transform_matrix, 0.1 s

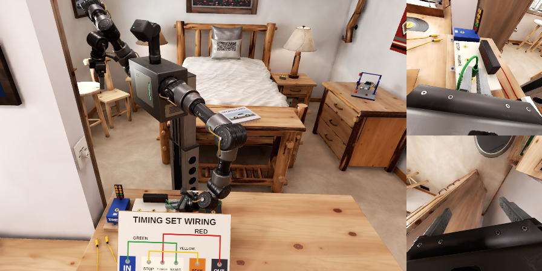R 331 -93 1381, 6 -28 -96, 13 95 -27, 110. L 274 482 930, 51 -74 -44, -82 -57 0, 12. Base. Camera 658 1229 1796, -53 -68 -51, -80 60 2
right matrix: -0.990 0.132 0.055 0.331 0.111 0.953 -0.283 -0.093 -0.090 -0.274 -0.957 1.381; gripper: 0.110
left matrix: 0.250 -0.821 0.513 0.274 -0.360 -0.571 -0.738 0.482 0.899 0.000 -0.438 0.930; gripper: 0.012
base: 0.000 0.000 0.000

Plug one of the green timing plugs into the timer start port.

right matrix: -0.990 0.132 0.055 0.332 0.111 0.953 -0.283 -0.093 -0.090 -0.274 -0.958 1.381
left matrix: 0.251 -0.821 0.513 0.273 -0.361 -0.571 -0.737 0.482 0.898 0.000 -0.440 0.922; gripper: 0.000
